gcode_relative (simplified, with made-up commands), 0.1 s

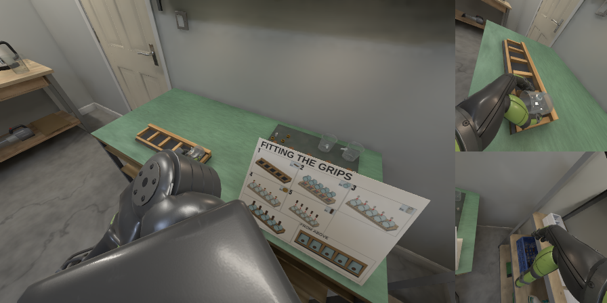R 504 -191 505, 0 0 -100, 100 0 0, 96, tips 15 -12 123, 21 106 124, 4 106 125, -13 107 122, -28 104 102. L 115 604 61, 77 45 -45, 55 -83 9, 52, tips 15 -13 125, 24 -79 125, 6 -83 125, -10 -43 56, -22 -42 51. Base. Head 66 46. Camera 52 73 615, 28 63 -72, 91 -41 0

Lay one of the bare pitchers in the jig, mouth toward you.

T2 G91 G1 X-0.9 Y-0.4 Z1.2 A0.0 B0.0 C0.0 S37.4
